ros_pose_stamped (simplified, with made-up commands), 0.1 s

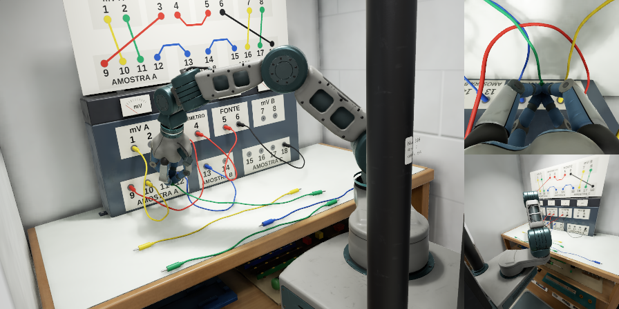R 633 186 94, 44 -1 -90, 64 70 31, 1, tips 0 -12 157, 13 0 157, 0 8 155, -9 0 155. Base. Camera -341 549 441, 83 -49 -28, -53 -84 -10
pose: {position: {x: 0.6329, y: 0.1859, z: 0.0937}, orientation: {x: 0.377, y: 0.898, z: 0.082, w: 0.210}}
gripper: {position: 0.0010}
thumb: {thumb_x: 0.0000, thumb_y: -0.0122, thumb_z: 0.1566}
index: {index_x: 0.0131, index_y: 0.0000, index_z: 0.1566}
middle: {middle_x: 0.0000, middle_y: 0.0077, middle_z: 0.1547}
ring: {ring_x: -0.0093, ring_y: 0.0000, ring_z: 0.1551}
base: {forward: 0.0000, left: 0.0000, turn_left: 0.000}

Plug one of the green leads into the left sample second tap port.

pose: {position: {x: 0.6359, y: 0.1849, z: 0.0936}, orientation: {x: 0.381, y: 0.897, z: 0.081, w: 0.210}}
gripper: {position: 0.0000}
thumb: {thumb_x: 0.0000, thumb_y: 0.0107, thumb_z: 0.1417}
index: {index_x: -0.0208, index_y: 0.0000, index_z: 0.1317}
middle: {middle_x: 0.0000, middle_y: -0.0211, middle_z: 0.1328}
ring: {ring_x: 0.0207, ring_y: 0.0000, ring_z: 0.1321}
base: {forward: 0.0001, left: 0.0000, turn_left: 0.000}
